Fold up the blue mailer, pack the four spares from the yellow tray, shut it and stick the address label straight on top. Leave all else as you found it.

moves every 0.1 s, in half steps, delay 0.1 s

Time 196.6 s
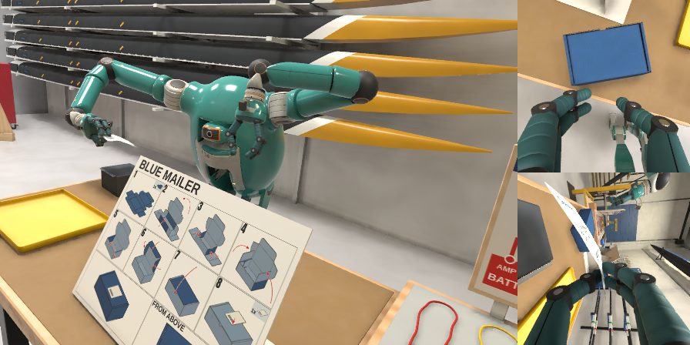C517 R378566533571508430506400494000t500492645i512505646m488507646e343518634 L493558489486594469409500542035t500526645i512475647m488475647e576506508

B505503542
B507504555
Rt500506498i500496499 B508505563
B508505567
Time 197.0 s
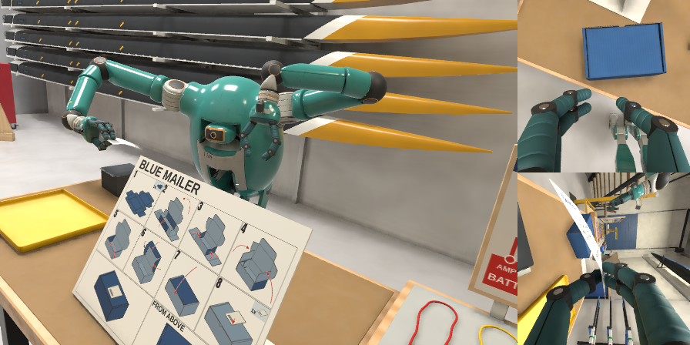C517 R389566517580508441507400495000t500492645i512505646m488507646e341518607 L509558489490594468404500529035t500526645i512475647m488475647e591506521

B508505565
B507505556
B505503543
B503502527
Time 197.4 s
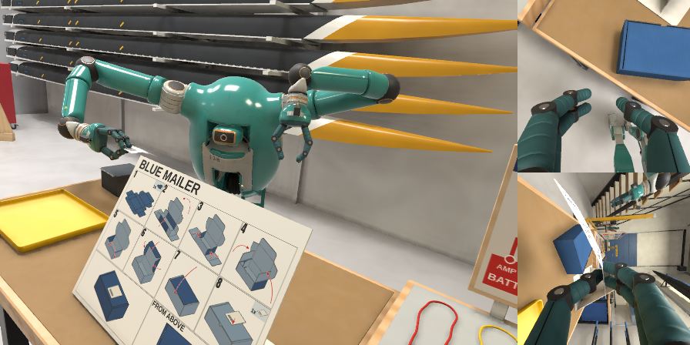C517 R409566497590508457508400496000t500492645i512505647m488507646e344518580 L532558492496594466401500511035t500526645i512475647m488475647e605506537

B502501511
hold
hold
hold
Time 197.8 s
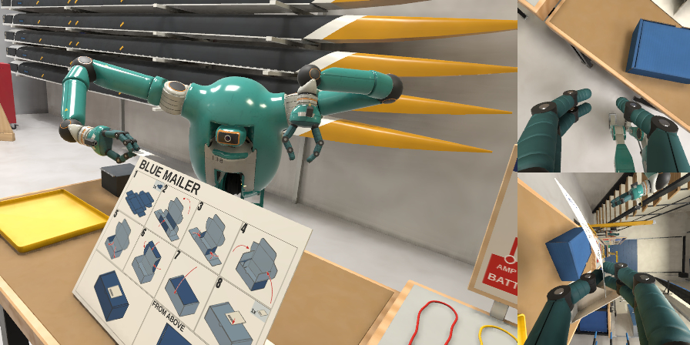C517 R412566494591508460508400496000t500492645i512505647m488507646e345518577 L536558493497594466400500508035t500526645i512475647m488475647e607506539

hold
hold
R505500497 L496500493t500501500i500499500
R531504480500498500500 L478500454509506498500t500509500i500491500m500491500
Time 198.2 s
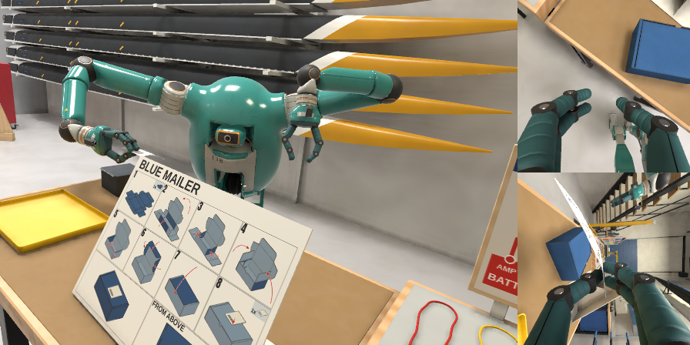C517 R413566494591508459508400496000t500492645i512505647m488507646e345518577 L535558492497594466400500508035t500527645i512475647m488475647e607506539

R557506463499494498500 L461502415515512498500t500518500i500482500m500483500
R569510452499494498500 L448506401518516497500t500518500i500482500m500481500
R571508450499494498500 L444508410514516496500
R570506454499494498500 L436512441507516498500e432502434
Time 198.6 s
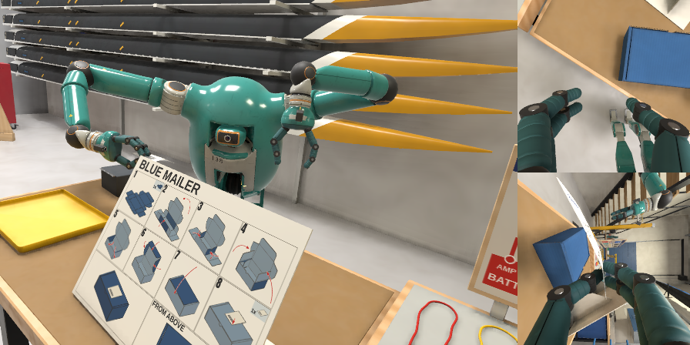C517 R426568485593507464506400498000t500492645i512505647m488507646e347524563 L524558474497598478402501519070t500544646i512457647m488457647e593507521

R570506454499494498500 L428520470501516498500e438500448
R572508455499494498500 L416528502494516498500e448500459
R572508455499494498500 L408536529490516497500
R570508454498494499500 L405538544486516498500
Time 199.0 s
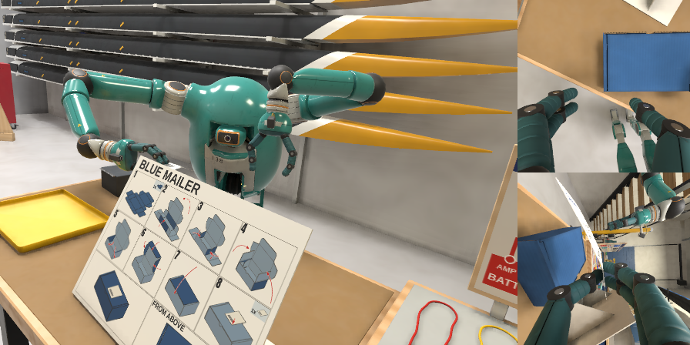C517 R442569475595504469504400499000t500492645i512505647m488507646e352530548 L507564473496597477405503530074t500546645i512455647m488454647e580508511

R570508454498494499500e541522435 L403538550486516498500
R570506454499494498500e547520435 L403540552486516498500
R570508454499496498500e550522438 L408538548487516500500
R570510454499496498500 L443524531492510500500
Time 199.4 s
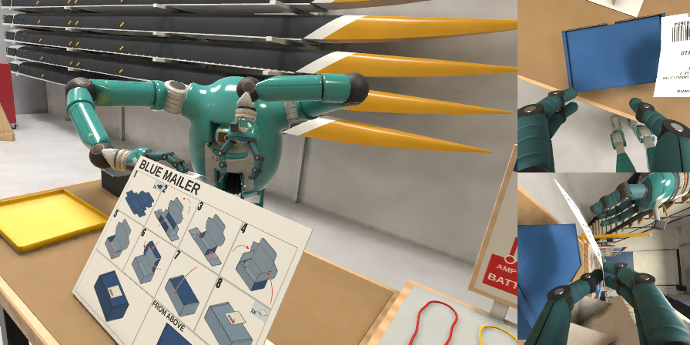C517 R457571464596502473503400501000t500492645i512505647m488507646e362535533 L486573484494594467409508541074t500546645i512455647m488454647e564509503

R570508454499494498500
R573506453499494498500
R567506458499496498500t500506497i500494497m500497499
R541504475498498499500
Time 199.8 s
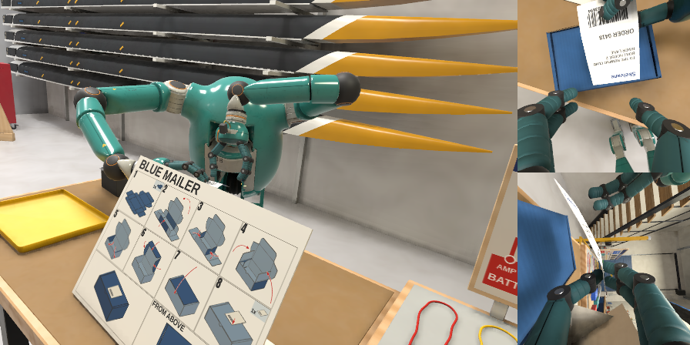C517 R470573455597500477501400502000t500492645i512505647m488507646e372539524 L484574486494594466410509542074t500546645i512455647m488454647e561509503

R513502491
hold
hold
hold
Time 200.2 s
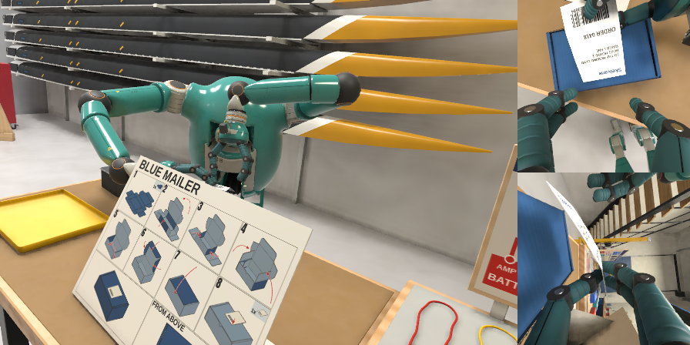C517 R474573453598500478501400502000t500492645i512505647m488507646e377541520 L484574486494594466410509542074t500546645i512455647m488454647e562509503

hold
R498506499488500498500 Lt500492500i500508500m500508500
R496514499475500499500 Lt500488500i500512500m500512500
R496518499473500500500i500496498m500496498 Lt500488500i500512500m500512500
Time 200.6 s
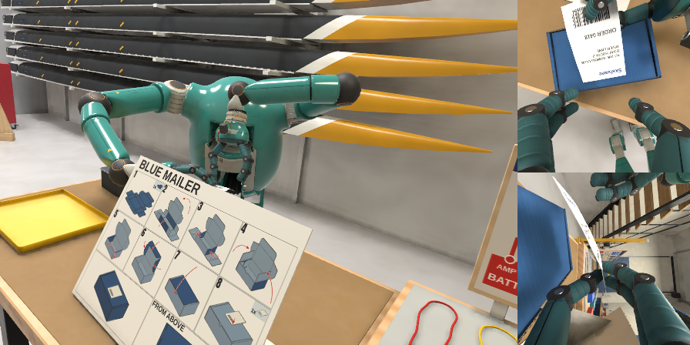C517 R473574453598498478501401511000t500492645i512505647m488507646e377544521 L484574486494594466410509542062t500540646i512461647m488460647e562509503

R496516499477500499500 Lt500488500i500512500m500512500
R498518501484500499500 Lt500498500i500502500m500502500
R498520499488502498500 Lt500491498i500507499m500507499
R500520500 Lt500495500i500505500m500506500
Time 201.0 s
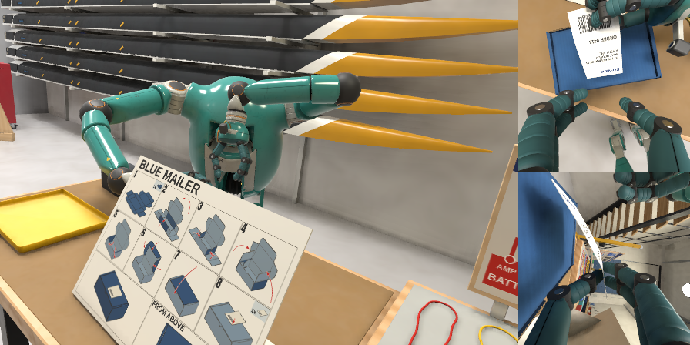C517 R473578453597495478501403525000t500492645i512505647m488507646e378549521 L484574486494594466410509542045t500531645i512469647m488469647e562509503

R500520500 L499502498504498501500t500492499i500507499m500507499
R500512500 L494512479516482501500t500499501i500502500m500502500
L488524463529464500500t500495499i500505499m500505499
L485530454536454498500t500502500i500500501m500500501
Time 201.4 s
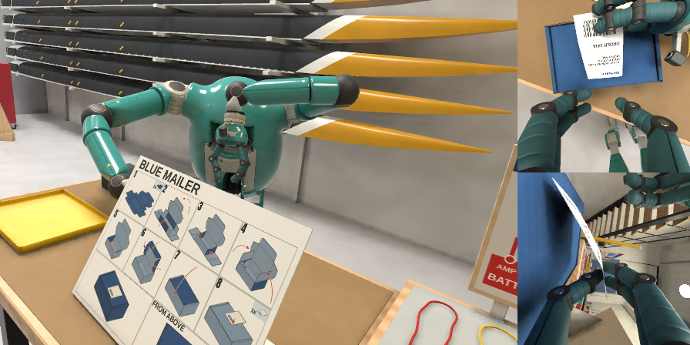C517 R473581453597495478500403525000t500492645i512505647m488507646e378551521 L483576483496596474406506534033t500525645i512475646m488474646e561510502

L487530454536454498500t500502500
L489528461531462501500t500503501
L491528468523472501500i500499500m500499500
R501502502 L494526479513484500500
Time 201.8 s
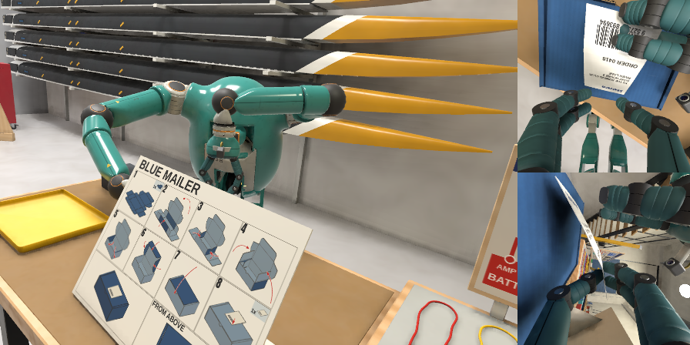C517 R473581453597495478500403525000t500492645i512505647m488507646e378551521 L480582474501600499400501504034t500526645i512475647m488475647e551517498

R500504506 L495526488
R502504509 L498526491500498500500
R502502507e499494498 L500526492
R502504507e499494498 L500524494e496508499
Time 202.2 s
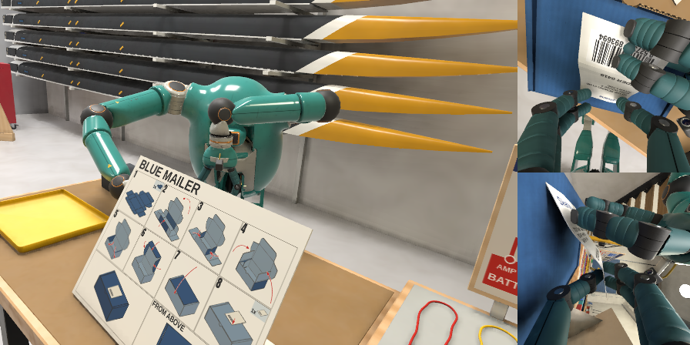C517 R473582454597495478500403525000t500492645i512505647m488507646e378552521 L479588472502600503400502499035t500527646i512475647m488474647e548522497

R502504507e498498501 L499522496
Re499502502 L499518498
L500522500
R498500499 L502522501
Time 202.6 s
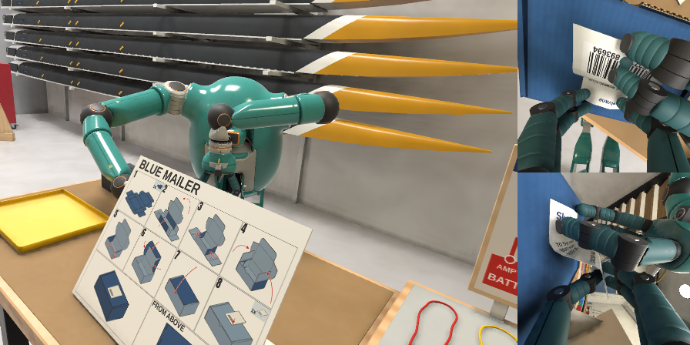C517 R473582456597495478501403525000t500492645i512504646m488508646e378551521 L479591471501600502400501499036t500527645i512472646m488474647e547523497

R499500498500498500500 Li500503500
hold
Li500504500
R501502498 Li500504500m500501500
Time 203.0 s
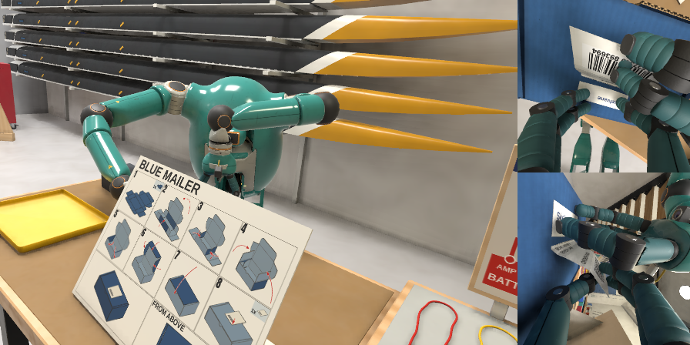C517 R473583456598495479500403526000t500491645i512501645m488509647e378551521 L479591471501600502400501499035t500526645i512473647m488474647e547523497

Li500504500
Ri500498500
R500500500 Li500503500
R501500498
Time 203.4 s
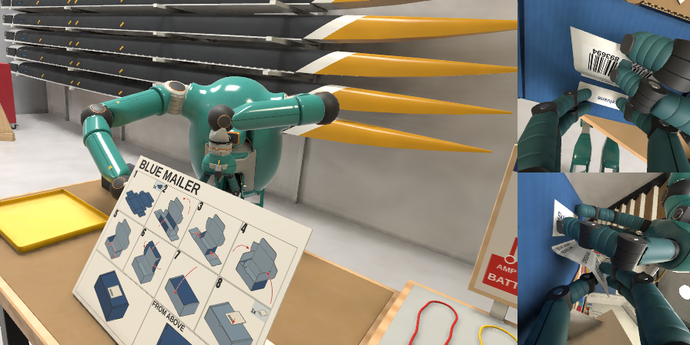C517 R473583455598495479500403526000t500491645i512501645m488509647e378552521 L479591471501600502400501499034t500526645i512475647m488474647e547523497

Lt500501501m500501499
hold
hold
Ri500498498 Li500501500
R500498500t500503499i500499499m500497499
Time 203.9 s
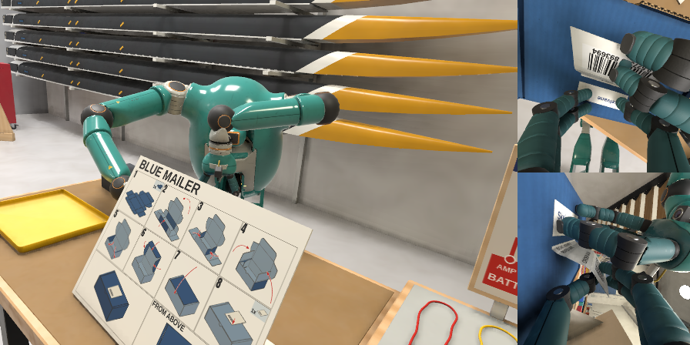C517 R473583455598495479500403526000t500491645i512501646m488509647e378551521 L479591471501600502400501499033t500526645i512476647m488475646e547523497

R500494500t500499500i500501500m500501500 Lm500499500
Rt500498500i500502501m500502500
Rt500497500i500503501m500503500 Lt500502501i500501500
R501500498t500496500i500505501m500504500 Li500500501
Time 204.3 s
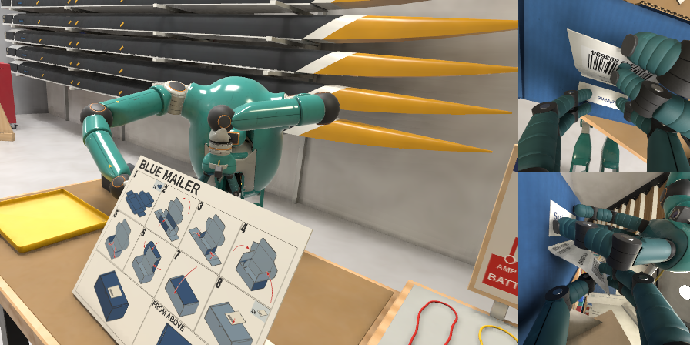C517 R473582456598495479500403526000t500489646i512502646m488511647e378551521 L479591471500600502400500499034t500526645i512475646m488475646e547523497

Rt500491500i500513501m500508500 Lt500502502i500500501m500500501
Rt500488500i500514501
Rt500489500i500512500 Li500499500
Rt500491500 Lt500503501
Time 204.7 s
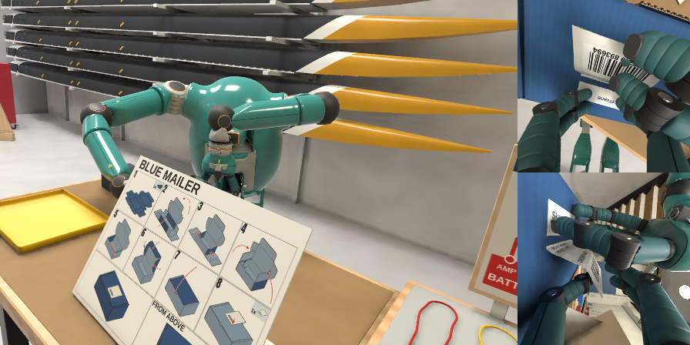C517 R473582456598495479500403526018t500481645i512514647m488518647e378551521 L479591471500600502400500499034t500526646i512475647m488474647e548523497

hold
hold
R499504498
R499504498t500496501 Lt500504501i500499500
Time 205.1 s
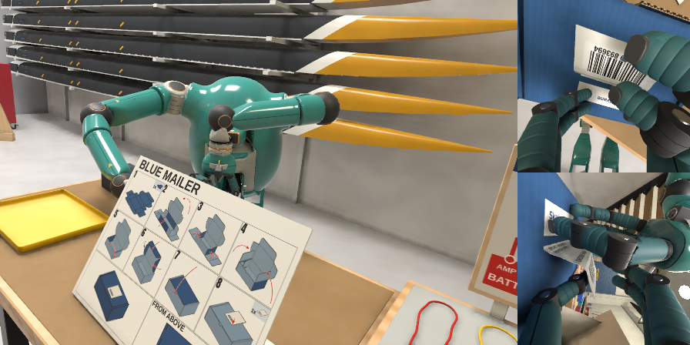C517 R473581456598495479500403526024t500477645i512519646m488519647e378551521 L479591471500600502400500499034t500526645i512475647m488474647e548523497

Rt500497501
R499502498
Rt500498501
R500502494t500499501 Li500498500
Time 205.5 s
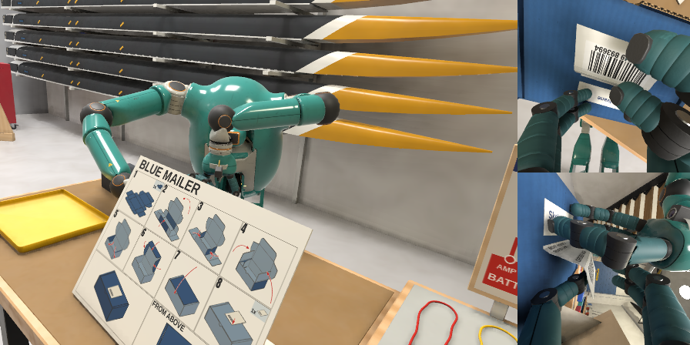C517 R473581456598495479500403526026t500476645i512519646m488519647e377550521 L479591471500600502400500499034t500526645i512475646m488475647e548523497

R499502489t500500501
R498502485t500501501
R498502480t500501501 Lt500504502
R498502480t500501501 Li500500501
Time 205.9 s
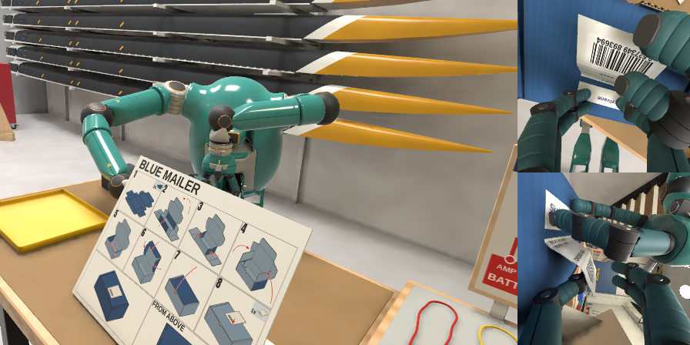C517 R472581453598495478501403525025t500477646i512519646m488519647e379551520 L479591471500600502400500499035t500526645i512474646m488475647e548523497

R498502480t500503500 Li500501500m500500499
R498502480t500503499
R497500482 Lt500504501m500499500
R487496479 Lt500505501m500500501
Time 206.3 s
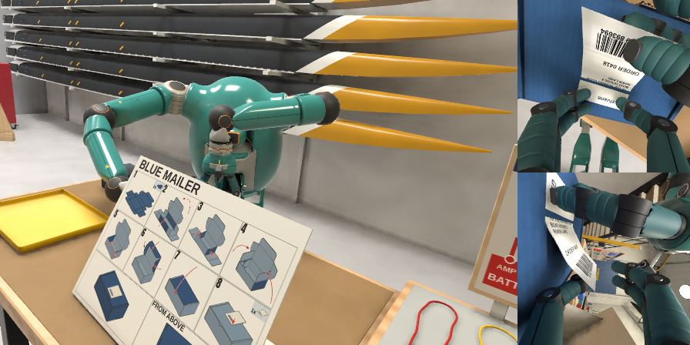C517 R472582450598495479500403526023t500479646i512519646m488519647e381551519 L479591471500600502400500499034t500526646i512474647m488475646e548523497

R476490476i500501501
R454482486t500491500i500509501m500509500
R429476508t500486500i500514500m500514500
R408470527
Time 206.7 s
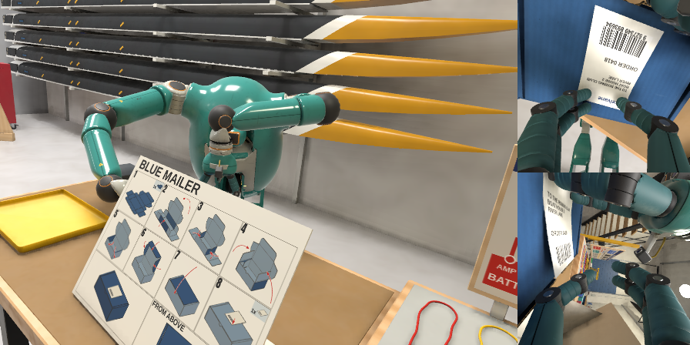C517 R464578447598495478501403526030t500476646i512523647m488523647e378548521 L479591471500600502400500499035t500527645i512475646m488475647e548523497

R399466538e429458550
R393466543500500500500e431456554
R393466543e438456559
R395466544
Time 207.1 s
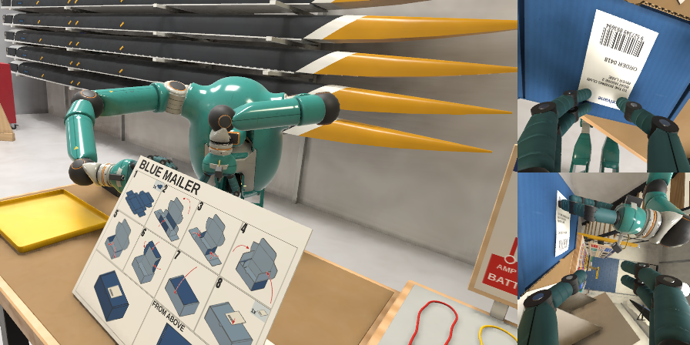C517 R442571456597495478501403526049t500466646i512533646m488533647e363539533 L479591471500600502400500499035t500527645i512475646m488475647e548523497

R395466544 Lt500504502m500500499
R421476533
R467490513
L502516501m500499500
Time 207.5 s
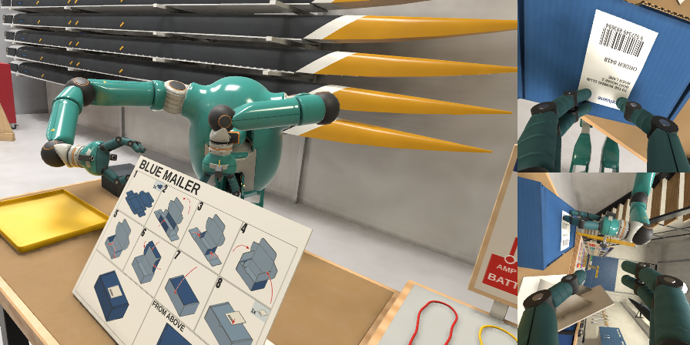C517 R424565464597495478501403525050t500466646i512533646m488533647e356534542 L479591471500600502400500499034t500526645i512475646m488475646e548523497

hold
R501500498 Lm500500501
hold
hold
R499502496
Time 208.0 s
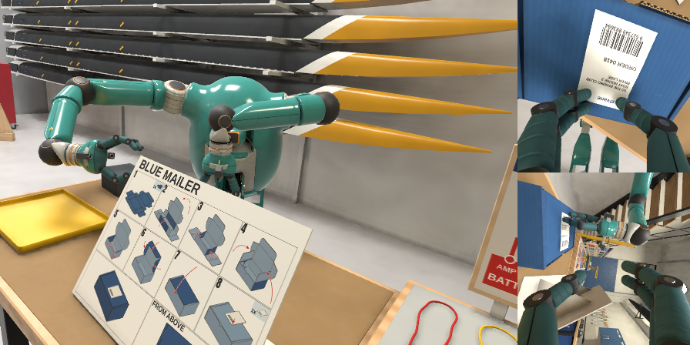C517 R424565464597495478501403526050t500466646i512533646m488533647e356534542 L479591471500600502400500499034t500526646i512475646m488474647e548523497

hold
R499502498 Lt500506501
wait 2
L502512501
L499508498t500505502m500499500
L496508484
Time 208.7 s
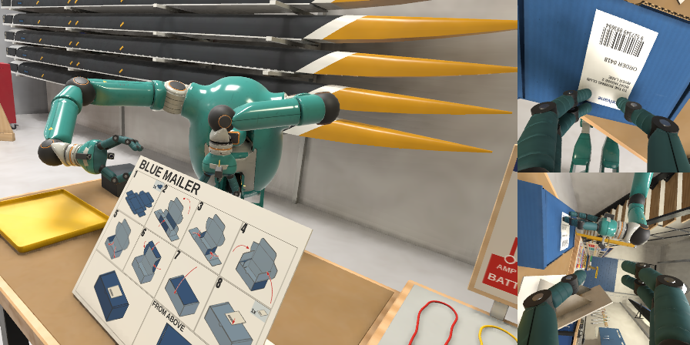C517 R424565464597495478501403525050t500466646i512533646m488533647e356534542 L479591471500600503400500499035t500527645i512475646m488475647e547523497

L494510471
L494510465
L495512463
L493512460t500503501
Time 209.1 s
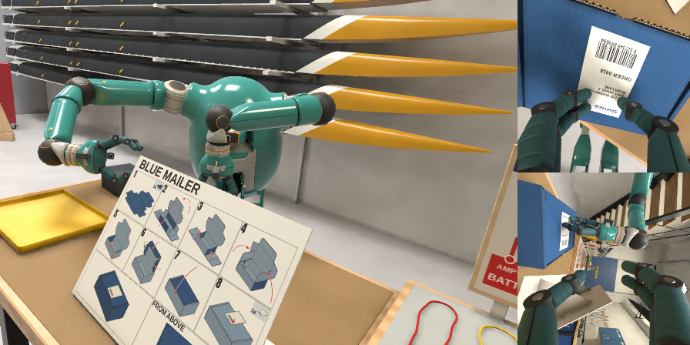C517 R424565464597495478501403526050t500466646i512533646m488533647e356534542 L478591466501600503400501499037t500528646i512475646m488474647e544524496

L493512460t500502501
L495512463
L495512463t500501501
L495512463t500501500
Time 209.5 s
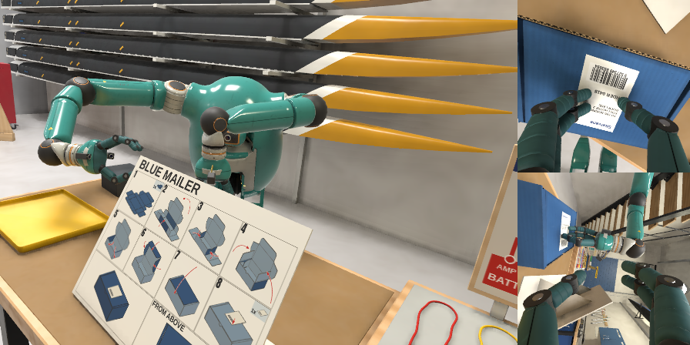C517 R424565464597495478501403526050t500466646i512533646m488533647e356534542 L476591458500600503400500499037t500528646i512475646m488474647e538526496

L495512463
L495512469t500501500
L496508478
L500498487
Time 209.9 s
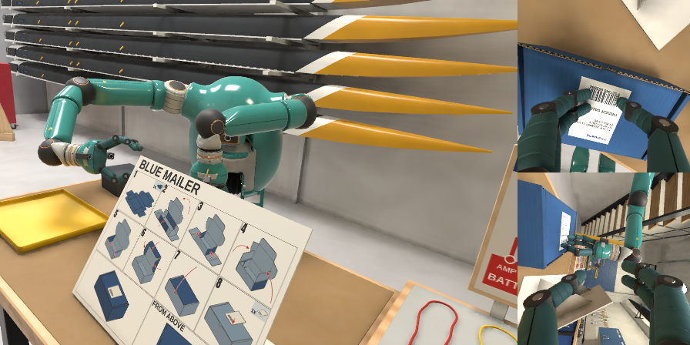C517 R424565464597495478501403526050t500466646i512533646m488533647e356534542 L474592450501600503400501500035t500527645i512475646m488474647e530528497

L504484495t500507501i500495501m500496500
L511464505496502499500t500509500i500492500m500493500
L525448514491504502500t500506500i500493500
L549446523485506502500t500502499
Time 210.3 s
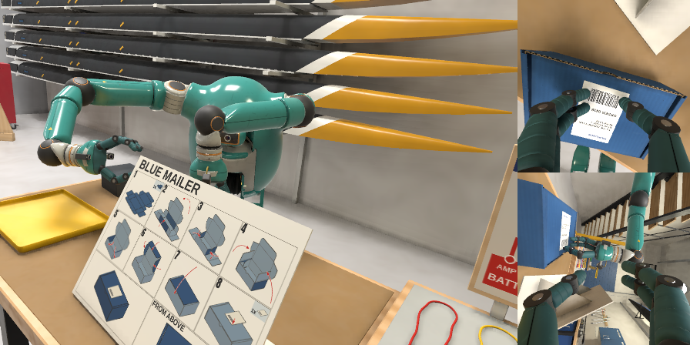C517 R424565464597495478501403525050t500466646i512533646m488533647e356534542 L475588450501600502400501500044t500532646i512471647m488471647e532526497

L567452533482510503500
L580452541479512502500
L590448548476512503500
L595444552474514503500
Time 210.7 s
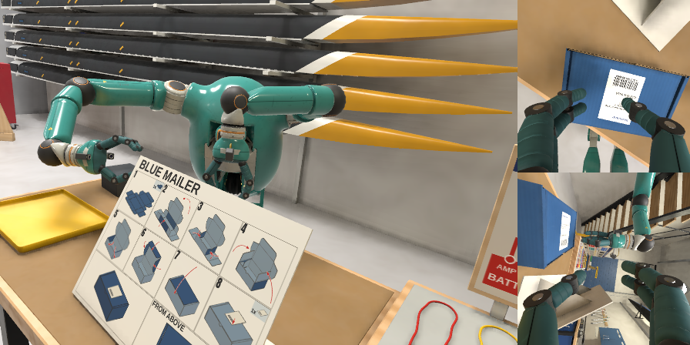C517 R424565464597495478501403525050t500466646i512533646m488533647e356534542 L491575457499599485400500508050t500534645i512467647m488467647e562514501

L599442553474514503500
L599442553474514505500
L600444551474516503500e618474594
L579454543479512502500
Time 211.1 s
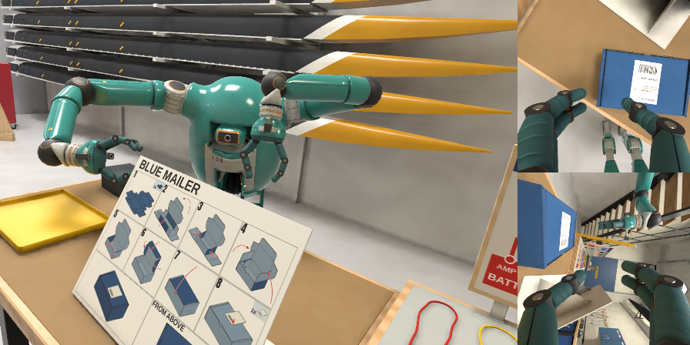C517 R424565464597495478501403525050t500466646i512533646m488533647e356534542 L510564466494594467401499516050t500534645i512467647m488467647e583509513

L539478522
hold
hold
hold
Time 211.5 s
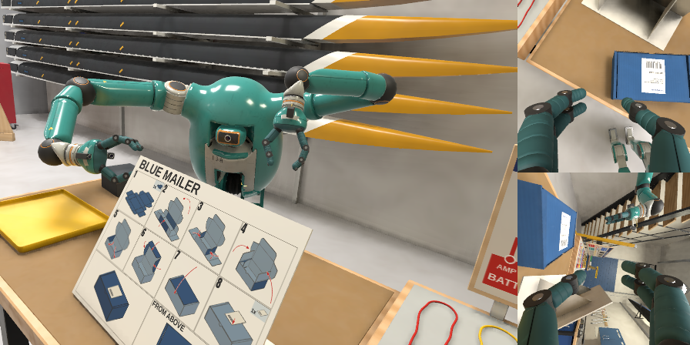C517 R424565464597495478501403526050t500466646i512533646m488533647e356534542 L521558471490590458402500522050t500534645i512467647m488467647e596507524

hold
hold
hold
hold
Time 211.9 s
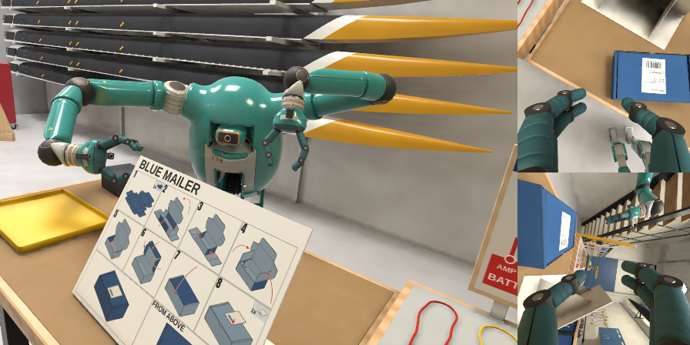C517 R424565464597495478501403525050t500466646i512533646m488533647e356534542 L521558471491591459402500522050t500534645i512467647m488467647e595507523

hold
hold
L500500500500502500500
hold
hold
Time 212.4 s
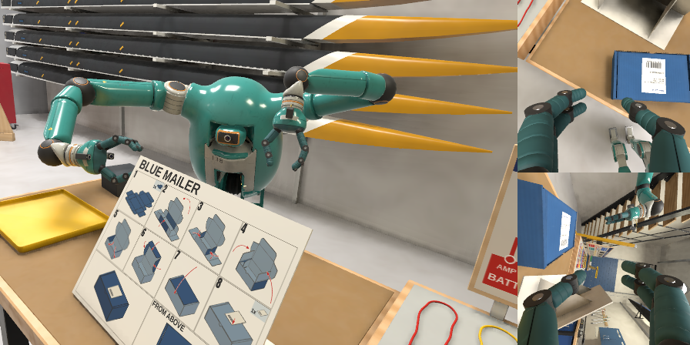C517 R424565464597495478501403525050t500466646i512533646m488533647e356534542 L520558471491591459403500522050t500534645i512467647m488467647e595507523

hold
hold
hold
hold
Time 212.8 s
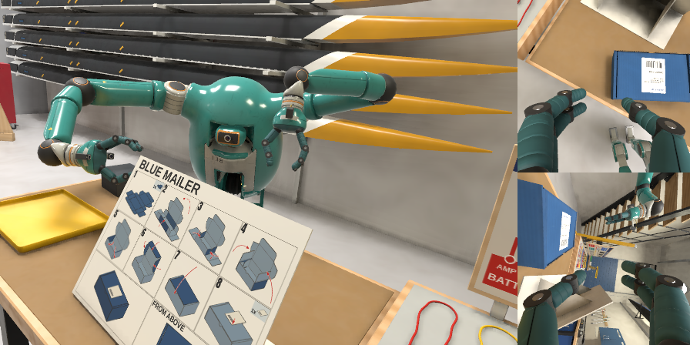C517 R424565464597495478501403525050t500466646i512533646m488533647e356534542 L520558471490591459403500522050t500534645i512467647m488467647e595507524

hold
hold
hold
hold
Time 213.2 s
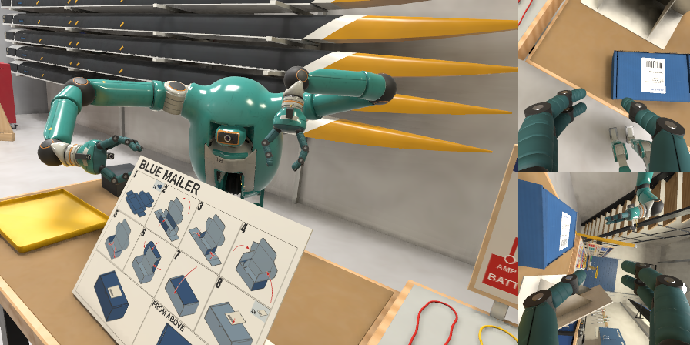C517 R424565464597495478501403525050t500466646i512533646m488533647e356534542 L520558471490591459403500522050t500534645i512467647m488467647e595507524

done
